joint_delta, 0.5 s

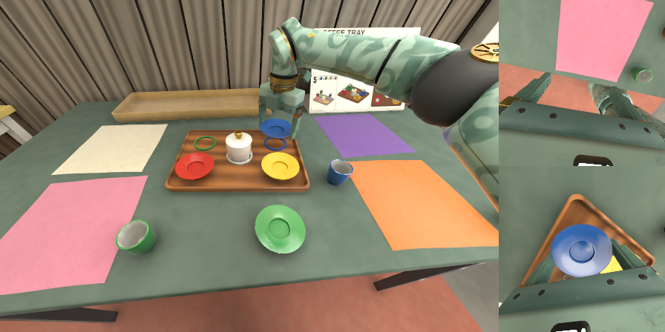R joints 126 15 -103 57 -109 110 -129, 692 -134 68, -1 0 -100, -73 -69 1, 99. L joints 40 133 -6 121 164 -99 49, 397 398 182, 0 0 -100, 0 -100 0, 110. Torso joints 105. Base. Head -6 46. Camera 266 -8 353, 69 -7 -72, -10 -100 0

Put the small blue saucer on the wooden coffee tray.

R480509503520496476523496 E500500
